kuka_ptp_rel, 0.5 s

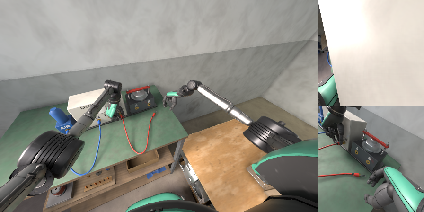R joints 43 44 -40 79 77 -59 -13, 564 -216 905, -12 23 -97, 86 51 1, 27, tips 15 26 124, 24 68 126, 6 68 125, -10 40 66, -22 39 60. L joints 60 -1 -37 43 22 -102 127, 590 86 875, 7 -42 -90, 23 -88 43, 12, tips 11 -34 124, 25 -60 125, 4 -61 125, -10 -43 56, -22 -41 51. Torso joints 323. Base. Camera 103 -22 1384, 70 -20 -69, -26 -96 1

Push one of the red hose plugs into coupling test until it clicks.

R: PTP_REL {A1 -0.09, A2 0.13, A3 0.02, A4 0.28, A5 -0.04, A6 0.03, A7 0.15}
R: GRIP(26.9)
L: PTP_REL {A1 -1.60, A2 0.80, A3 -0.14, A4 3.33, A5 -0.26, A6 -1.09, A7 0.93}
L: GRIP(24.9)
L: SET_thumb({thumb_x 1.3, thumb_y 7.0, thumb_z 0.3})
L: SET_index({index_x -0.4, index_y -6.9, index_z 0.4})
L: SET_middle({middle_x 0.7, middle_y -6.9, middle_z 0.5})
L: SET_ring({ring_x 0.1, ring_y 1.7, ring_z 4.5})
L: SET_little({little_x -0.4, little_y 1.1, little_z 2.5})
